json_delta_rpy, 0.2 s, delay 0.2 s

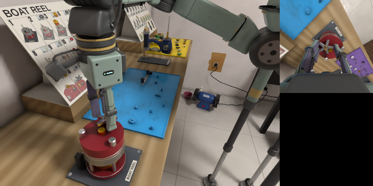R 676 241 147, 0 0 -100, -58 81 0, 45. Camera 586 512 387, 5 -84 -55, -100 -6 1

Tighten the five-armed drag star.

{"arm": {"position": {"x": 0.9, "y": -0.2, "z": -0.1}, "rotation": {"roll": 0.0, "pitch": 0.0, "yaw": -22.4}, "grip": 0.30}}
